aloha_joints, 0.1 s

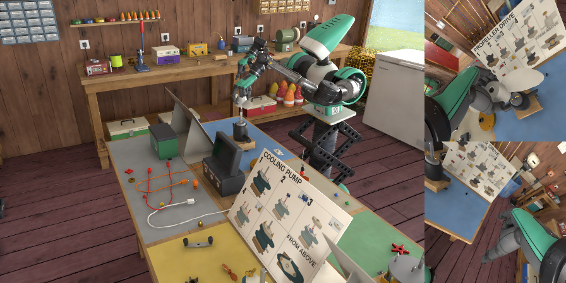R joints 79 76 -31 132 81 -98 48, 422 -263 1081, 0 0 -100, 100 0 0, 72, tips 15 -12 123, 15 106 124, 6 44 74, -10 40 66, -22 39 59. L joints 108 28 -72 82 64 -89 50, 631 86 1082, 0 0 -100, -100 0 0, 46, tips 15 -16 124, 24 -77 125, 6 -76 125, -10 -43 56, -22 -42 51. Torso joints 194. Base. Camera 1376 1448 1657, -35 -82 -46, -92 40 -1
[1.882, 0.494, -1.251, 1.432, 1.116, -1.554, 0.869, 0.47, 0.015, -0.016, 0.124, 0.024, -0.077, 0.125, 0.006, -0.076, 0.125, -0.010, -0.043, 0.056, -0.022, -0.042, 0.051, 1.375, 1.328, -0.550, 2.296, 1.419, -1.712, 0.841, 0.75, 0.015, -0.012, 0.123, 0.015, 0.106, 0.124, 0.006, 0.044, 0.074, -0.010, 0.040, 0.066, -0.022, 0.039, 0.059, 0.194, 0.000, 0.000, 0.000]

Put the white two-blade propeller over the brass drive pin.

[1.860, 0.501, -1.256, 1.463, 1.104, -1.547, 0.892, 0.32, 0.017, -0.045, 0.117, 0.023, -0.061, 0.122, 0.005, -0.061, 0.121, -0.010, -0.043, 0.055, -0.022, -0.042, 0.051, 1.374, 1.328, -0.550, 2.297, 1.418, -1.712, 0.841, 0.75, 0.015, -0.012, 0.123, 0.016, 0.106, 0.124, 0.006, 0.044, 0.074, -0.010, 0.040, 0.066, -0.021, 0.039, 0.059, 0.194, 0.000, 0.000, 0.000]
